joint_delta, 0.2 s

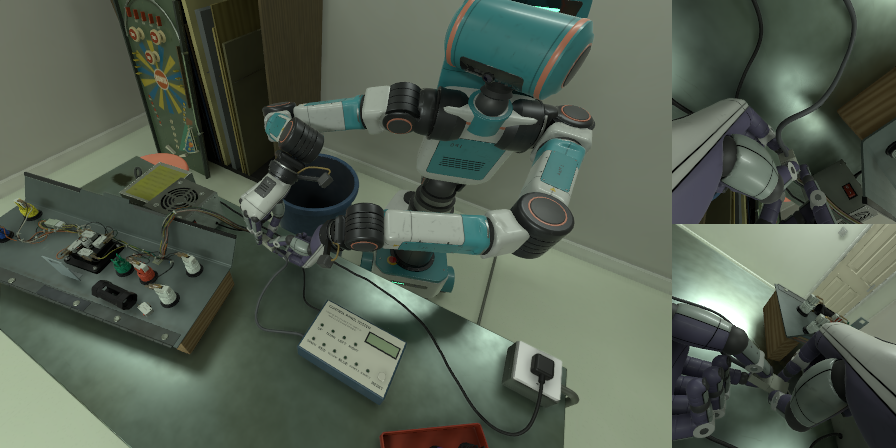R joints -8 70 42 134 47 -89 59, 473 -452 74, 15 -4 -99, 82 -56 14, 0, tips 15 37 121, 16 63 122, 7 32 70, -8 29 64, -17 31 57. L joints 102 -17 -89 65 102 -44 156, 488 -427 72, -14 -99 -7, 1 -7 100, 0, tips 18 -42 120, 16 -62 122, 7 -33 70, -8 -29 64, -17 -31 57. Torso joints 134. Camera 870 -252 601, -66 -8 -75, -18 98 6

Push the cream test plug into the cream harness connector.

R498494505498499500492501t510540474i511452472m500500500r500500499l500500500 L499504502503501499498501t505461471i510547472m500500500r499500499l500500501
